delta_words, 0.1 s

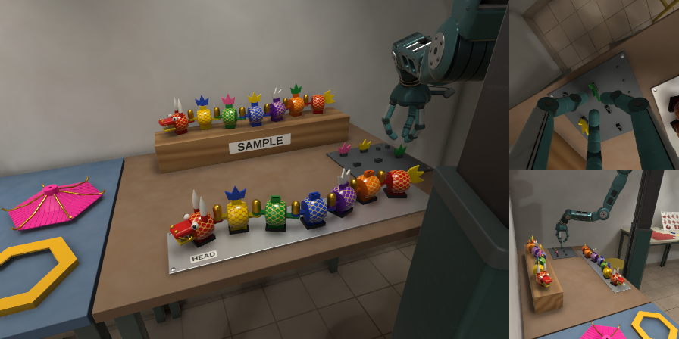R 404 329 780, 0 100 0, -68 0 -73, 24, tips 0 -20 153, 17 10 152, -18 10 152. Base. Camera 1187, -2 47 88, 100 5 0

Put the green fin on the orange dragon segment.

R right 1 down 2 away 2 tipaway 0 close 1t500501499i500500500m500500500 B500500500
